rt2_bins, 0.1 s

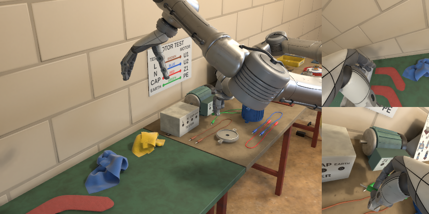R 648 -228 81, 10 10 -99, 61 -80 -2, 0, tips 18 42 122, 19 62 123, 7 49 68, -11 46 60. L 611 453 511, 0 0 -100, -89 -46 0, 104, tips 9 10 133, 25 -112 135, 6 -113 135, -11 -113 131. Camera 64 1250 833, 48 -77 -41, -85 -52 -2

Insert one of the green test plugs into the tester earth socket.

0 129 133 127 129 130 107 255 128 128 128 128 128 128 128 128 128 128 128 128 128 128 128 128 128 128 0 128 128 128 128 128 128 128 128 128 128 128 128
